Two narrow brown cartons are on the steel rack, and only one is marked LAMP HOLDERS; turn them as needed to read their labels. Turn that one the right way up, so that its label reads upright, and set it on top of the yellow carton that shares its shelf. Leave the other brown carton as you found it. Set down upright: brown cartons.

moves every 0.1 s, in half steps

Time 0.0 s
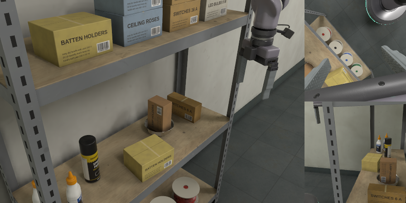C531 R580605446500600500538500407110e610470414

hold
R500502500
R500510500e500510500
R500518500e500520500
R500526500e502528498
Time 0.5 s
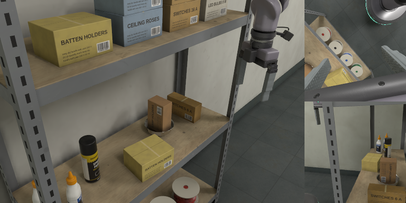C531 R580607446500600500538500407110e610472415

R500534500e500536500
R500544500e498542502
R500550500e495546505
R500548500e496544503
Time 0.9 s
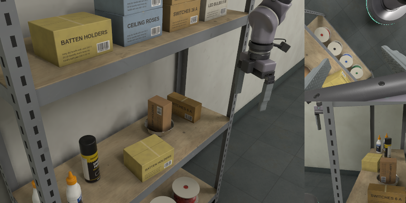C531 R580617446500600500538500407110e609481415

R500544500e498542502
R500538500e500538500
R500536500e500538500
R500536500e502538498
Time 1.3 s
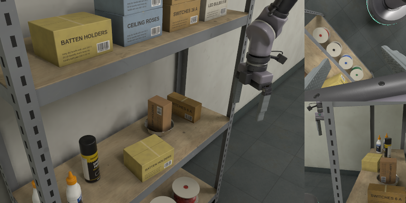C531 R580626446500600500538500407110e609490415

R500540500e502540498
R500542500e500542500
R500542500e498542500
R500540500e500540500
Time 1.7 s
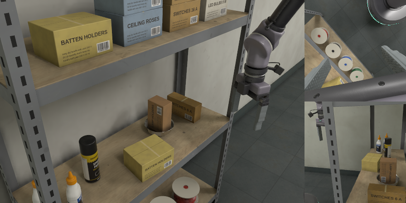C531 R580635446500600500538500407110e609499415

R500540500e500540500
R500540500e500540500
R500540500e500540500
R500538500e500538500
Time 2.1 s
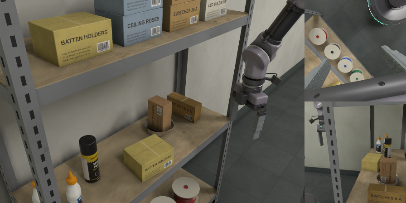C531 R580644446500600500538500407110e609508415

R500536500e502536498
R500536500e502538498
R500542500e500542500
R500544500e498544502
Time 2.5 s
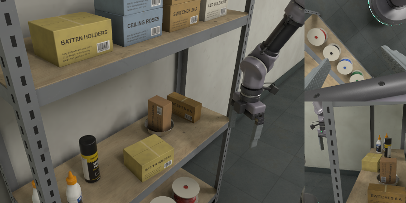C531 R580653446500600500538500407110e609517415

R500540500e500540500
R500538500e500538500
R500536500e500538500
R498536500e500538500
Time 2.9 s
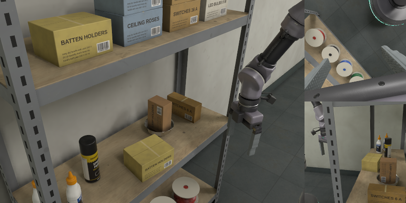C531 R580661446500600500538500407110e609526415

R500536500e502538498
R500532500e505536495
R500522500e505528495
R500512500e502514498
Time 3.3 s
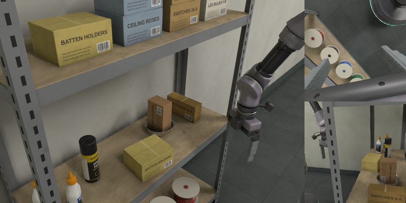C531 R580668446500600500538500407110e610533414

Re500506500
hold
R500502500
hold
hold
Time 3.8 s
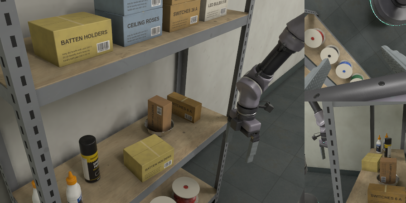C531 R580669446500600500538500407110e610534414

R489502511501506504500
R475502524503514506500
R462504535505520509500
R454504546506524513500
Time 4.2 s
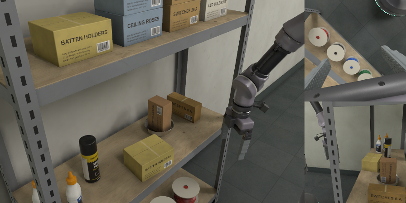C531 R573669452495600503527504404110e609536416

R449504553506528515500
R445504556506530515500
R445504556506530515500
R447504557506530517500
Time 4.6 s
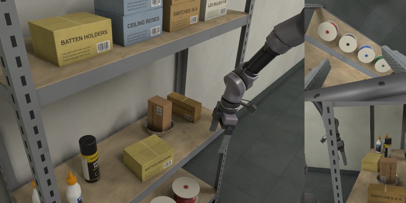C531 R561670464485599509504509400110e606541420

R447504557507530519500
R447504555507530519500
R445502558506530517500
R445502558506528517500
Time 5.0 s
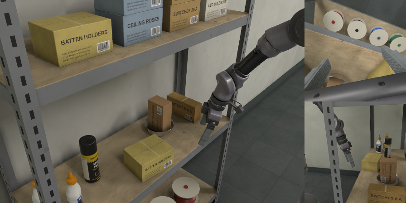C531 R549671476476596517479512403110e603547424

R447502557507528519500
R447502557505530522500
R447502557505528522500
R447502557505528520500
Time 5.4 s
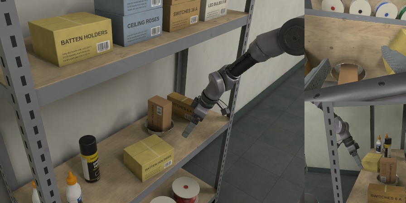C531 R537672489467591525457510410110e599554428

R449502555505528522500
R449502555505526522500
R453502555505526522500
R456502548505524520500
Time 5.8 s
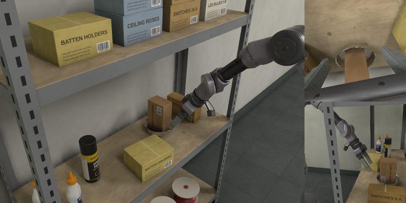C531 R527672501460585535439503421110e596562432

R465500539504518518500
R475500527504512514500
R488500514
R495498505
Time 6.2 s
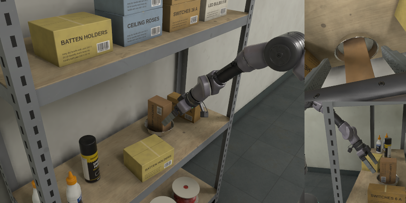C531 R522673505457581539433500426110e594567433

hold
hold
R484502514
R468502531500500502472
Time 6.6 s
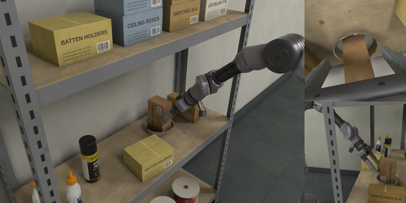C531 R520672508456581539433500426110e593569433

R455502542502500502500
R446498550
R446498550502500502500
R453500545503500504500
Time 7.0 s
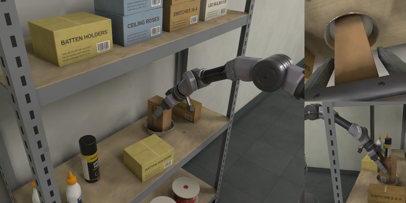C531 R509672518456581540433500426084e590585436

R468500531
R480500519
R489498510
R494500503502500502500
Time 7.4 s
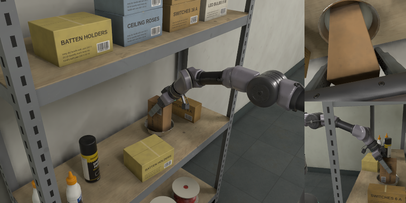C531 R505672521455580540433500426082e589599437

hold
R500500502500500500475
R500500502500500500500
R500500500
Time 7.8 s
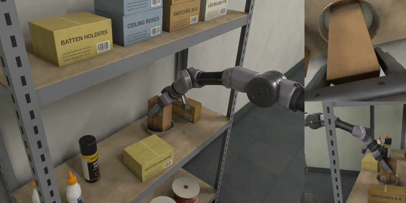C531 R505672521455580541433500426079e589599437

hold
hold
hold
R500498500
R500490500500500500494
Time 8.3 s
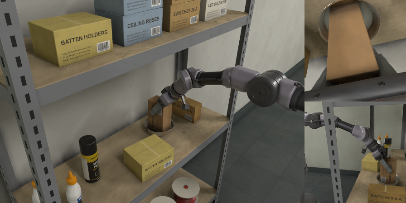C531 R505672521455580541433500426061e589598437

R500480500
R500468500
R500462500
R500466500
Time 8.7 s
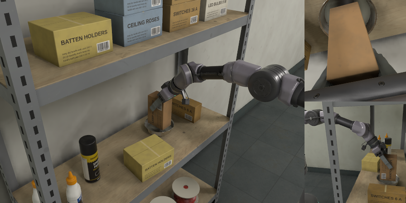C531 R505665521455580541433500426061e589594437

R502474500
R500486500
hold
R500498500
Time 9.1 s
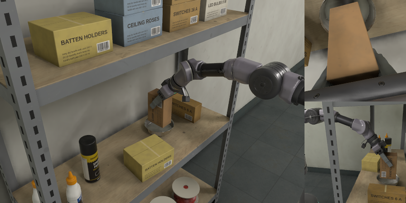C531 R505663521455580541433500426061e589592437

hold
R500496498
R490492489506500501500
R481484476511500505500
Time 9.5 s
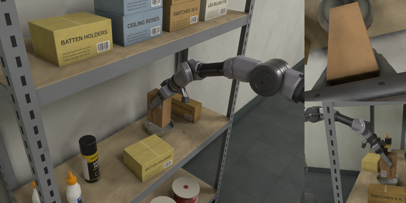C531 R503662520454578543433502426061e589589436

R472472457517496510500
R468466442522492513500
R467466434518490518500
R472470443517488518500
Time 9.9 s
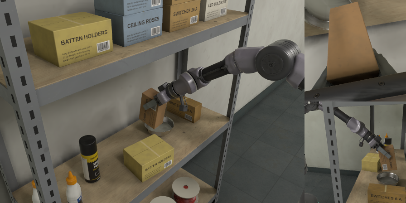C531 R497655507443564551437505422061e587572429

R477472449515484520500
R474470441513480522500
R475474437509476523500
R480476442507474523500
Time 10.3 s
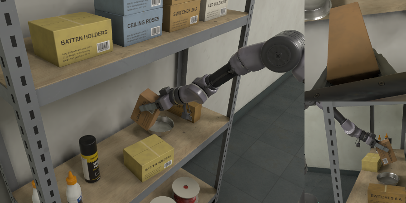C531 R492649495425548546449502414061e588564425

R483478446507472523500
R487482445505472524500
R489484447503472524500
R489486449503472522500
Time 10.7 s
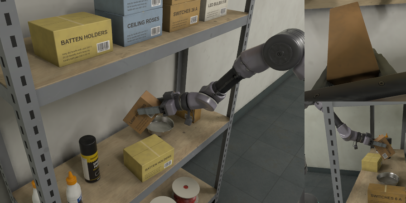C531 R489645482410533529468498405061e590563426

R491490449505470522500
R495492450503470522500
R498494452503470520500
R498496452503470520500
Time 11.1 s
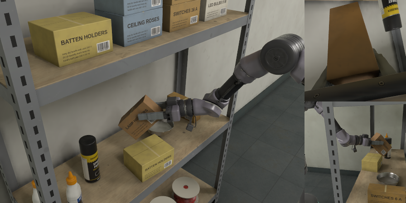C531 R488643470402518508491496401061e590568430

R500500456503470520500
R502504455503470520500
R502510457501470520500
R503514461501470520500
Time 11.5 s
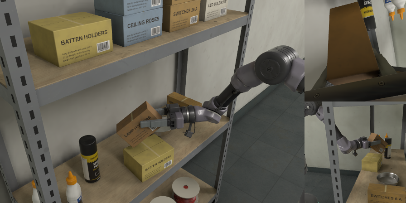C531 R488645460401503485515496401061e590578434

R504518471500470518500
R503522479502470518500
R505526489502478514500
R506526499
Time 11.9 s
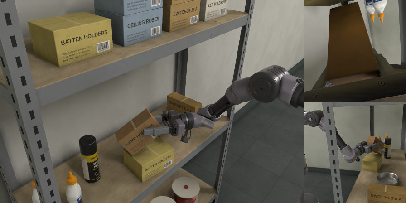C531 R489650455406493466534499406061e590595438

R507520505
R511516507
R517522508
R519528510
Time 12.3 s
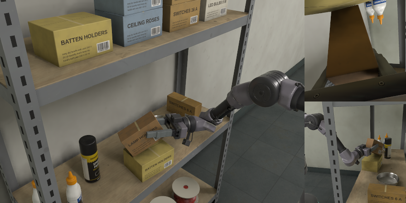C531 R492653456406490466534500406061e591600439

R521536509
R523546509
R521548509
R517546506
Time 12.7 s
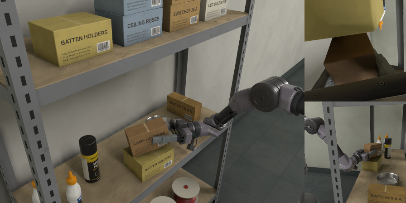C531 R498661458406490467533500406061e593606441

R511538505
R506530503
R504522501
hold
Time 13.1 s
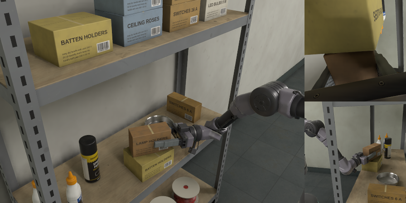C531 R499666459406492467533500406061e595610442

R500506502500500498500
hold
R500500500
hold
hold
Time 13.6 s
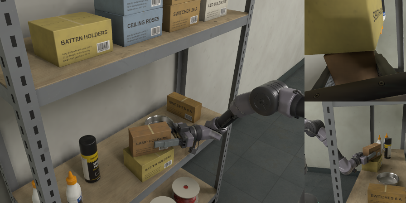C531 R499666459406492467533500406061e595609442

hold
hold
R500500500
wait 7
R500500500500500500514
hold
hold
hold
hold
hold
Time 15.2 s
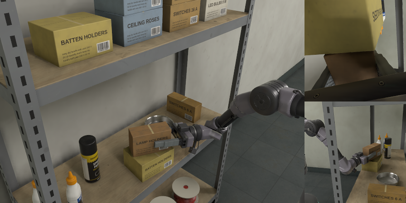C531 R499666459406492467533500406069e595609442

hold
hold
R502500502
R515498506
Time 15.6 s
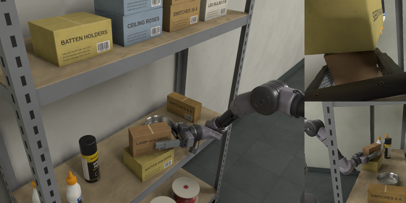C531 R500666459406492467533500406075e595609442

R532494510500500502535
R548490516
R563486522500500500500
R572482525
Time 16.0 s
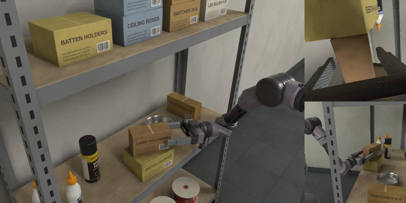C531 R512663463406492468533500405100e600604446

R574482525
R570482523
R563482522
R550488515
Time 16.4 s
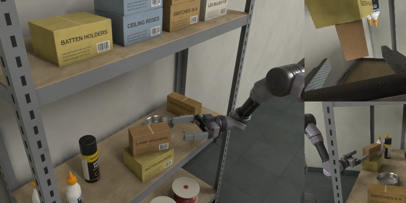C531 R526659468406492468532500405110e609598451

R536492511
R519496506
hold
hold
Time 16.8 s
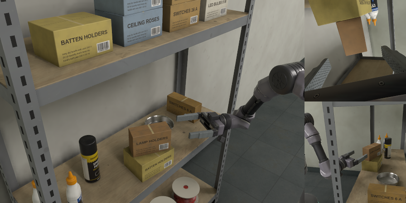C531 R530659469406492467533500406110e612597453

hold
hold
R500500500
hold
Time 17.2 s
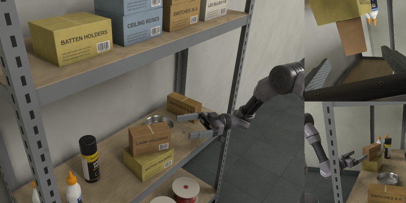C531 R530659469406492467533500406110e612597453

hold
hold
hold
hold
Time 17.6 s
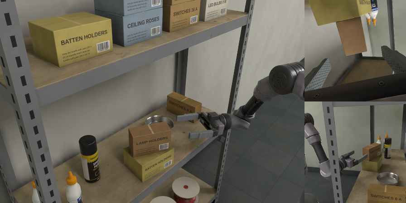C531 R530659469406492467533500406110e612597453

done
